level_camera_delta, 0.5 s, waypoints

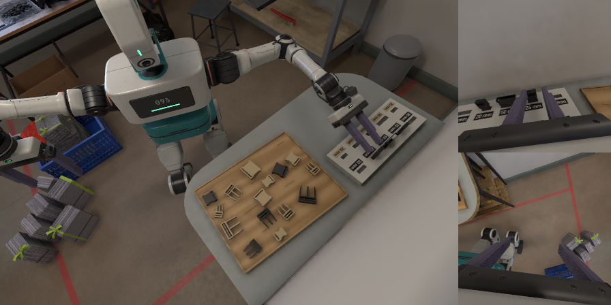R -589 602 289, 0 100 0, -97 0 -23, 128. L 411 748 427, 55 43 -71, -79 1 -61, 40. Base. Camera 833, -9 87 49, 99 11 0

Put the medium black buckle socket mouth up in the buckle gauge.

R500500500 L364492467541547520507 B500500500
